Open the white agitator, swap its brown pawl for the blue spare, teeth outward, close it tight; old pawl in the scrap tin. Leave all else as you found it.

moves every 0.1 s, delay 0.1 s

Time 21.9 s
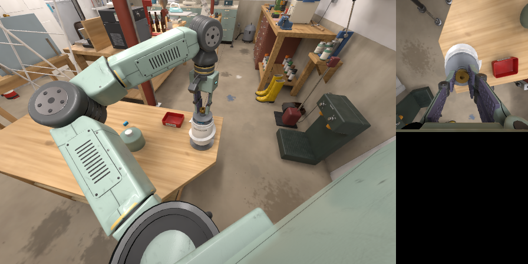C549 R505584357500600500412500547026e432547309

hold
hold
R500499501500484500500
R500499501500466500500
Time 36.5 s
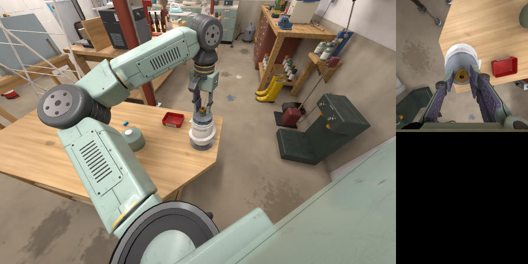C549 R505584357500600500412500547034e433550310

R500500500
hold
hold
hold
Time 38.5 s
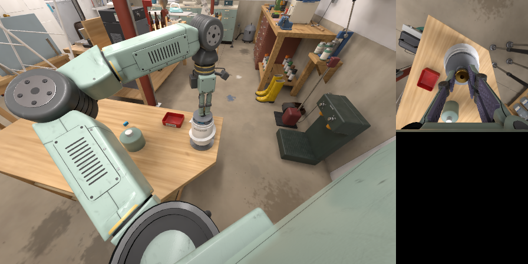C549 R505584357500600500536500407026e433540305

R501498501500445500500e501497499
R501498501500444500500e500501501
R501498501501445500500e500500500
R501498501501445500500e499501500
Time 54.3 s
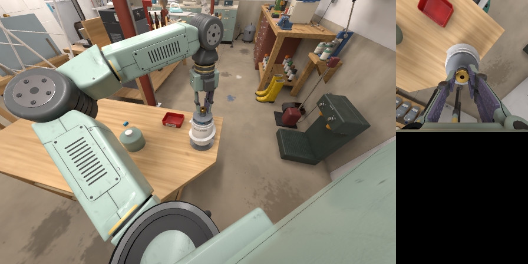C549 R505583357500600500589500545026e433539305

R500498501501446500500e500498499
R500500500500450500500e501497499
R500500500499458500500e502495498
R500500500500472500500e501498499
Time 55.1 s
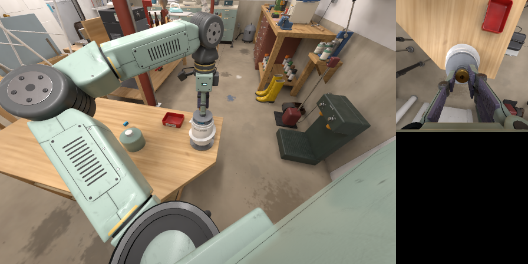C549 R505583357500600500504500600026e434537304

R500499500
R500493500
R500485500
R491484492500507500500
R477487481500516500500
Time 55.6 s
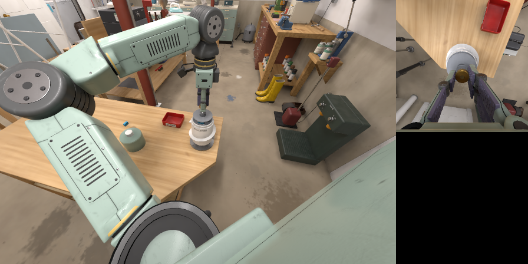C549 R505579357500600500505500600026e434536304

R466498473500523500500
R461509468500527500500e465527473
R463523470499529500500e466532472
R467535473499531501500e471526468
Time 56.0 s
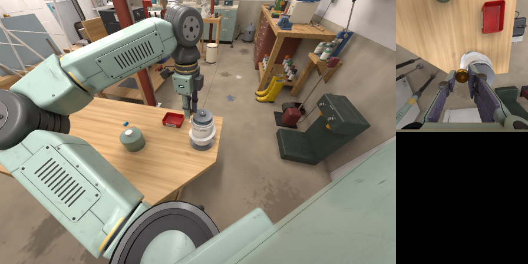C549 R490579345500600501540499592026e423542294

R474544478499532501500e476523470
R480548483499530500500e481520473
R481552485500530500500e483527476
R482552485500530500500e483538479
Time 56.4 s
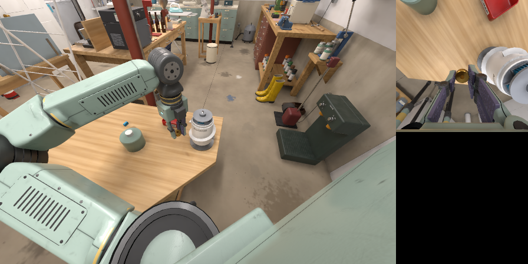C549 R479599336500600500577500564026e412553281

R483550485500529500500
R484550486500528500500
R488545490500520500500
R495538496500509500500
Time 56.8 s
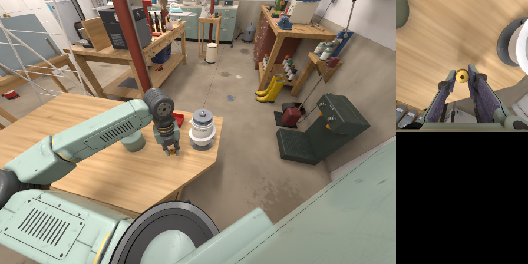C549 R472622330501600500596499527026e405570271

R499528499
R500516500
R499508500501500501500
hold
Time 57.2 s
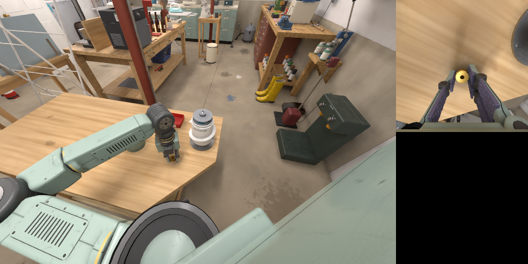C549 R471633329500600500597500522026e404577269

R500500500500500500500
hold
R500500500500500500514
hold
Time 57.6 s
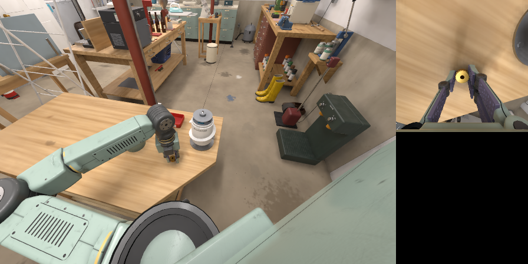C549 R471633329500600500598500522026e404577269

hold
hold
hold
R500494500
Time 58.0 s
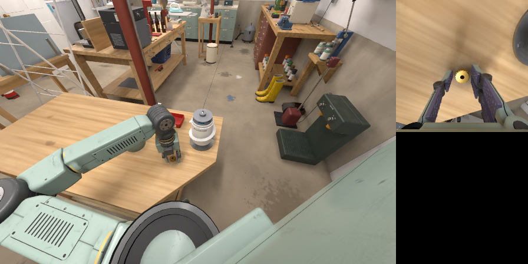C549 R471633329500600501598500522040e404577269

R500485500
R502472502500503500500e501488504
R505461504500508500500e504484511
R510453508500517500500e507474517
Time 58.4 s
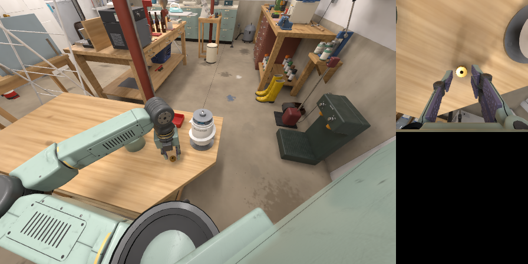C549 R472624330500600501598500519040e404574269

R515451512499525500500e511461521
R518449515499530500500e514457522
R520448516500531500500e517456520
R520448516500532500500e518466523
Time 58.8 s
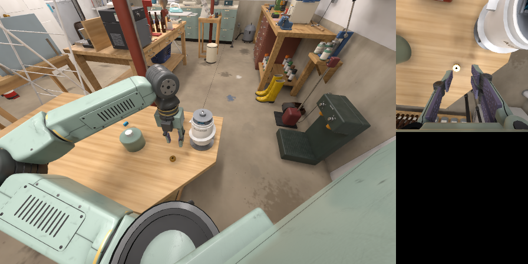C549 R478602335500600500598500482040e409559277

R520449516500532500500
R525458521500531500500
R533468527500531500500
R539480532500531500500
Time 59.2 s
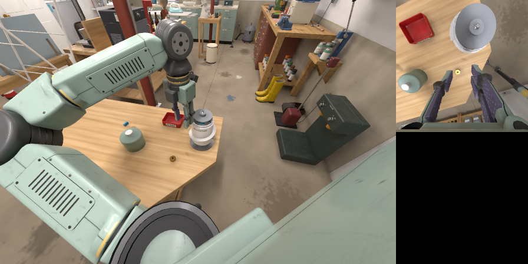C549 R488582343500600500579500439040e417548289

R541492534500530500500
R533507528501524500500
R522519518501515500500e515500516
R510523509501507500500e504498503
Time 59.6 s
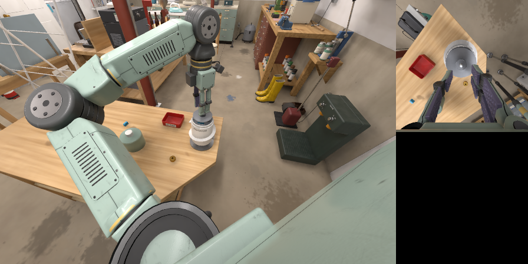C549 R504581356500600500549500413040e431547308

R503520503e498502499
R500513501e496504498
R499505500500500499481
hold
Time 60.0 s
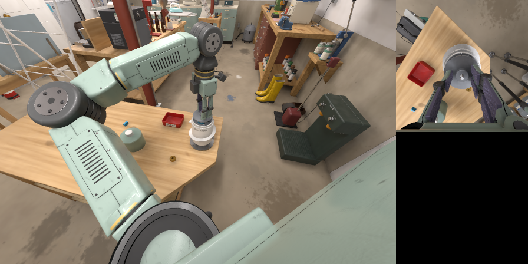C549 R505588357500600500546500411040e432547309

R500500500500500500500
hold
hold
hold
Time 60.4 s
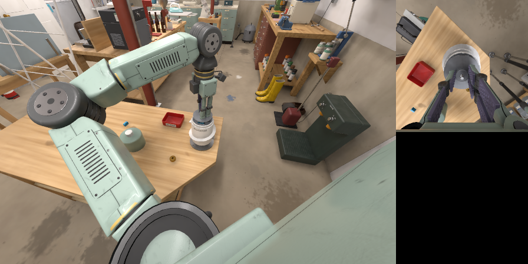C549 R505588357500600500546500411027e432547309

hold
hold
R500491500
R499481500
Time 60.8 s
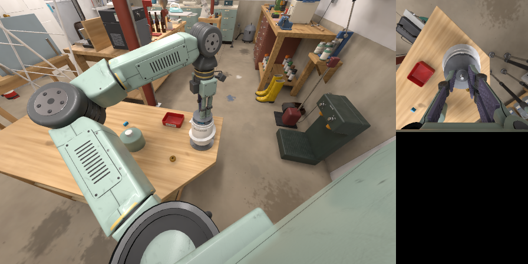C549 R505587357500600500546500411026e432547309

R495473500500499500500
R487472499500498500500
R467483500500495500500
R449498500500492500500
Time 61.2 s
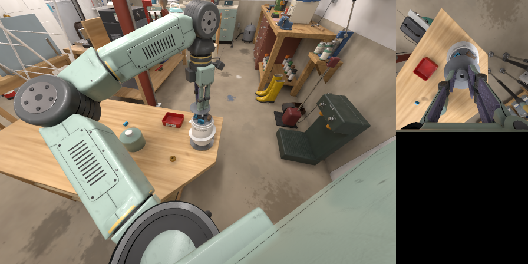C549 R501576357500600500548500412026e432543306

R442513499500490500500
R448525499500490501500
R460539500500490501500e478512473
R470551500500490500500e482511476
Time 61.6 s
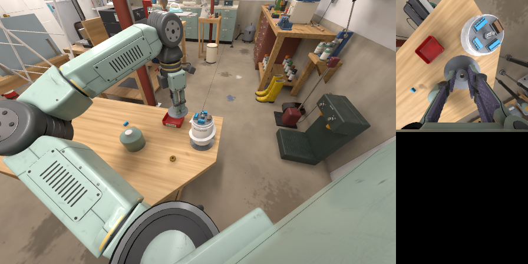C549 R478584357500600501561500420026e420548294

R476555500500490500500e485516482
R477557500500490500500e486524487
R478557500500490500500
R480555500500491500500
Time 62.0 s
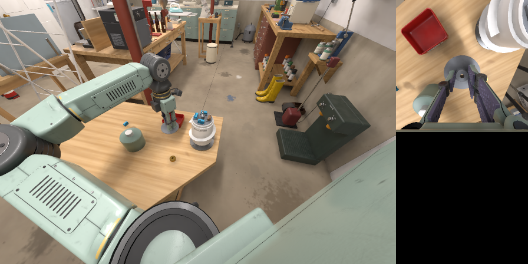C549 R467609357500600500572500431026e413555286

R487549500500494500500
R494541500501497500500
R498529500
R500517499
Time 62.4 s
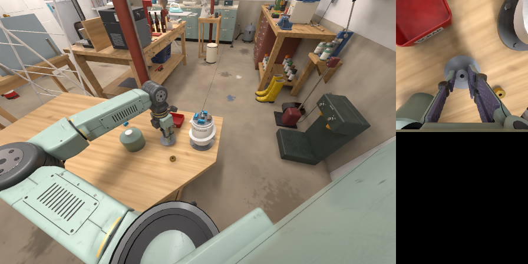C549 R462630357501600501577500436026e409567283

R500508499
hold
hold
R500500500
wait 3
R500500500500500500514
hold
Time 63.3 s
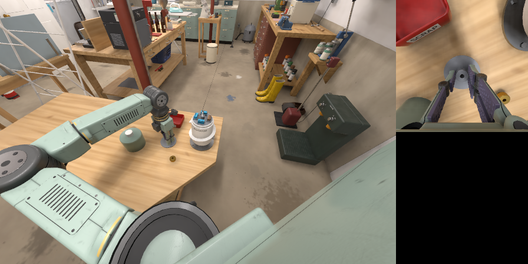C549 R462632357501600501577500436026e409568283

hold
hold
hold
hold
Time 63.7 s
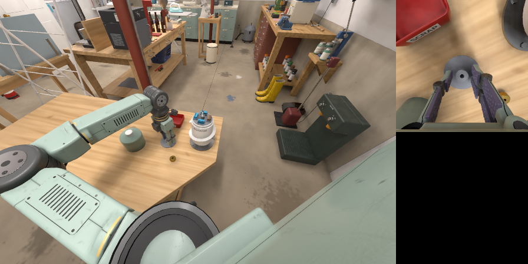C549 R462632357501600501577500436040e409568283

R500496500
R500487500
R502474500500502501493
R507459500500507501500
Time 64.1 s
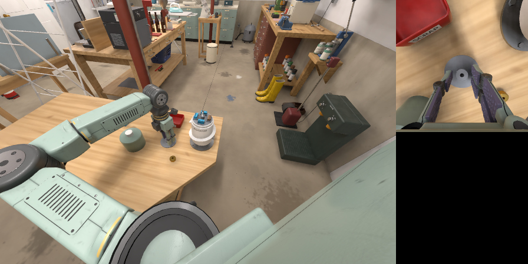C549 R462630357501600501577500436040e409567282

R514449500500513500500
R520446499499519500500
R525444499499524500500
R527442499500526500500
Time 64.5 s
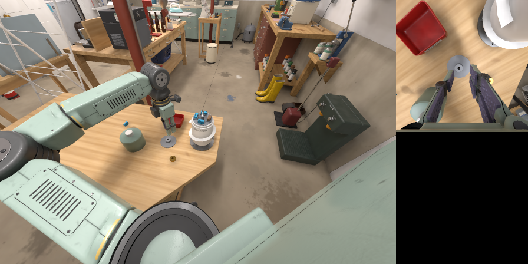C549 R467609357500600501564501423033e412557285

R529444499500526500500
R534450499499525500500
R543461499499525500500
R554476499500526500500
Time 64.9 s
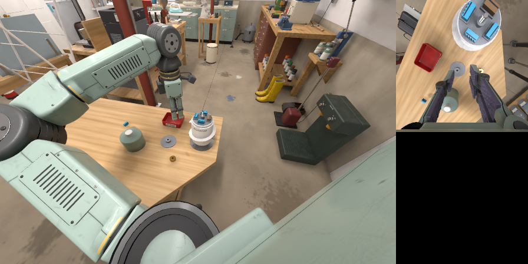C549 R480585356500600500531500405033e420547293

R558491498500525500500
R559498498500525500500
R549502499500521500500
R534506499500516500500
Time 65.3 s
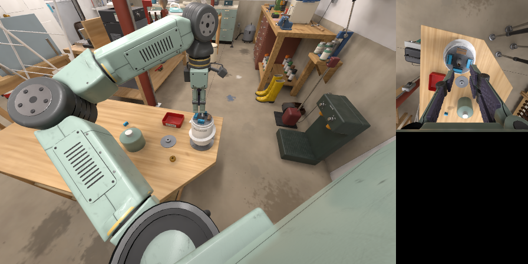C549 R504578355500600500493500400033e432543307

R517508499500509499500
R506506500500504499500
hold
hold
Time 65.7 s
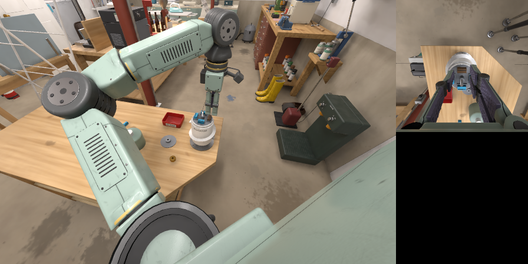C549 R514581355500600500477500403033e438544313

hold
hold
R500507500
R500515500
R500519500
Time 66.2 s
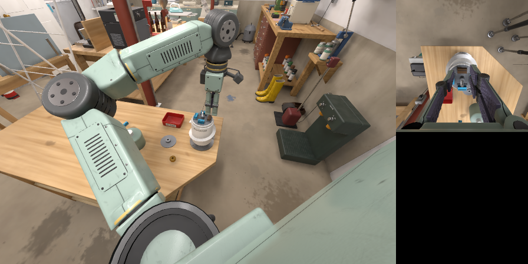C549 R514583355500600500477500403033e437546313

R500519500
R500516500
R500512500
R500506500
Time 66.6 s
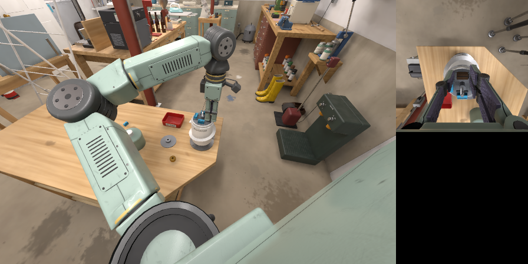C549 R514590355500600500477500403033e436548313

hold
hold
R500500500500500500488
hold
hold
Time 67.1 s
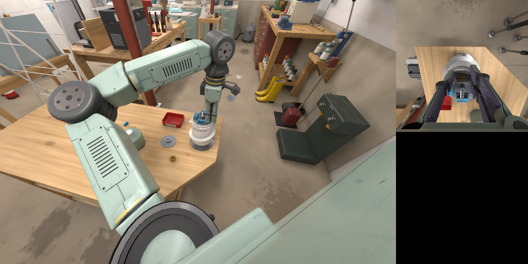C549 R514592355500600500477500403033e436549313

hold
hold
hold
hold
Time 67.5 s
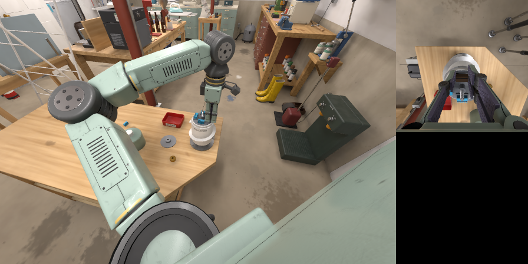C549 R514592355500600500477500403025e436549313

hold
R500490500
R499480501
R496469503502497500500
R489464508504493499500
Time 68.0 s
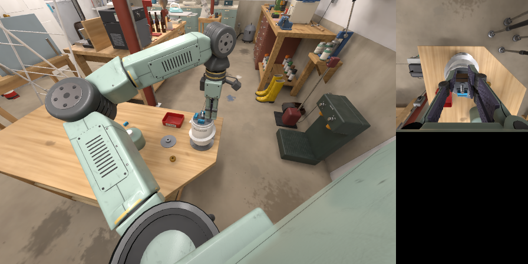C549 R514586355500600500477500403025e437547313

R474471519508483496500
R461486529513473494500
R456497534515470492500e470508472
R455505534515469490500
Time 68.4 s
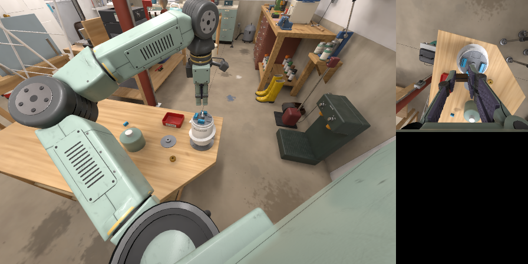C549 R499576367505598519513518403025e428544302

R459518532515469487500
R463529529515470486500
R467539526514470484500
R470544523513471482500
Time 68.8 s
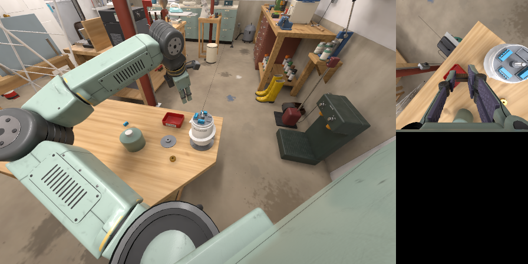C549 R484585378510591540554529421025e418552293

R472546521513473480500e477550473
R474545521513474479500e481557474
R474545520512475477500
R476542519511478478500
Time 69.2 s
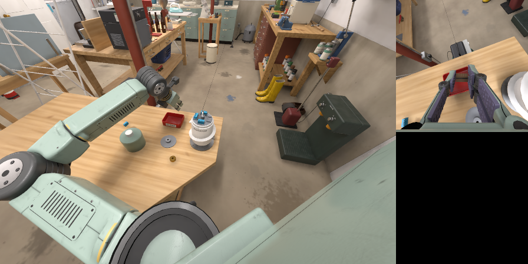C549 R471604388515578561588518455025e409572282

R483531514508485483500
R489521509505490488500
R494511505503495494500
R498504501
